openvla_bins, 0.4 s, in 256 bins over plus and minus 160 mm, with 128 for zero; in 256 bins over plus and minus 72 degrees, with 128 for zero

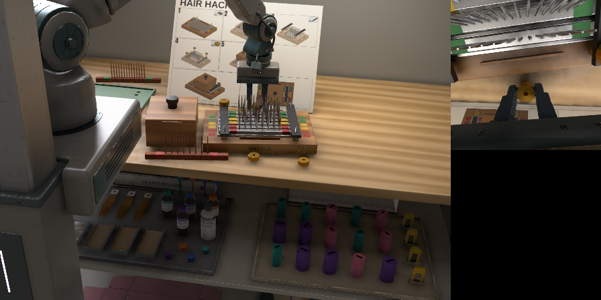R 85 -124 1610, -2 87 50, -100 -3 2, 26. Base. Camera 716, 2 -87 -49

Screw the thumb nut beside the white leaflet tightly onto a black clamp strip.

141 108 110 129 67 94 0 128 128 128
